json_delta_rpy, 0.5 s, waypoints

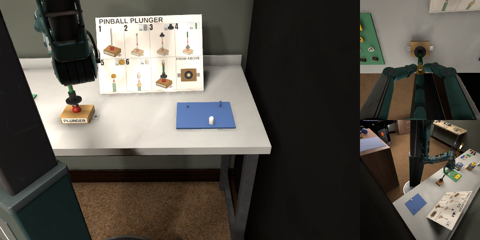R 244 294 226, 0 0 -100, 4 -100 0, 16, tips 0 -16 152, 15 9 152, -14 8 152. Base. Camera -256 -487 585, 67 46 -58, 55 -84 -2

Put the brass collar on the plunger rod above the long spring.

{"arm": {"position": {"x": -0.2, "y": 0.2, "z": -17.2}, "grip": 0.01, "thumb": {"thumb_x": 0.0, "thumb_y": 8.2, "thumb_z": -3.6}, "index": {"index_x": -11.8, "index_y": -7.9, "index_z": -6.0}, "middle": {"middle_x": 11.1, "middle_y": -5.1, "middle_z": -5.3}}, "base": {"forward": -0.2, "left": 0.0, "turn_left": 0.0}}
